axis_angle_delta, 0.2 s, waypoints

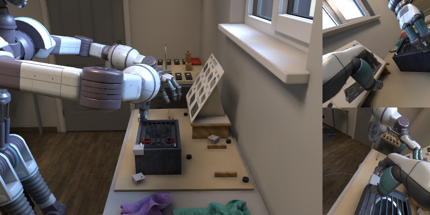R 537 179 1014, -14 5 -99, 2 100 5, 37, tips 21 30 153, 33 88 154, 9 88 154. L 681 356 1033, 32 -35 -88, -58 67 -47, 58, tips 22 -18 153, 34 -97 155, 9 -97 155. Base. Camera 657 -1186 1588, -2 93 -37, 100 1 -3

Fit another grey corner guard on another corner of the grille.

right position: -0.1 0.1 -0.3; rotation: 0.18 -0.92 0.35 0.1; gripper: 2.2; thumb: 0.1 1.6 -0.4; index: -0.1 -0.8 -0.2; middle: -0.1 -0.8 -0.3
left position: 0.0 0.0 0.0; gripper: 5.8; thumb: 0.0 0.0 0.0; index: 0.0 0.0 0.0
base: 0.0 0.0 0.0
